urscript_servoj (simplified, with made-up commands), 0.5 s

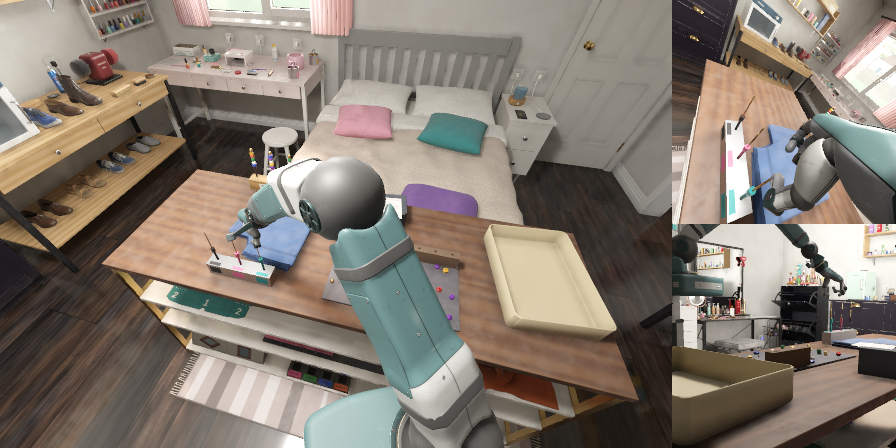R joints -29 39 96 6 7, 596 328 1030, 1 8 -100, 92 39 4, 22, tips 16 21 107, 16 73 108, 6 44 74. Torso joints 722. Base. Head -8 47. Camera -7 162 1677, 69 -10 -72, -14 -99 0
servoj([-0.5052, 0.6837, 1.6709, 0.1120, 0.1294])
rq_move(196)
set_thumb([0.016, 0.021, 0.107])
set_index([0.016, 0.073, 0.108])
set_middle([0.006, 0.044, 0.074])
set_torso([0.722])
set_base([0.000, 0.000, 0.0000])
set_head([-0.1409, 0.8133])

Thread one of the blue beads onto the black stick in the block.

servoj([-0.3639, 0.5860, 2.0320, -0.1444, 0.2007])
rq_move(206)
set_thumb([0.016, 0.023, 0.106])
set_index([0.017, 0.070, 0.107])
set_middle([0.006, 0.043, 0.075])
set_base([0.000, 0.000, 0.0003])
